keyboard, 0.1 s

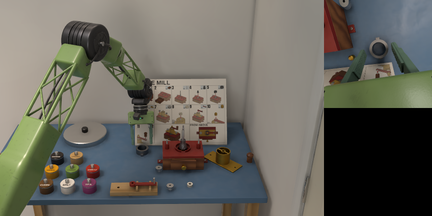R -94 954 1516, 3 93 -37, -100 0 -9, 68. Base. Camera 1002, 0 46 89, 100 1 0

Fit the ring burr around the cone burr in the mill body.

> f9
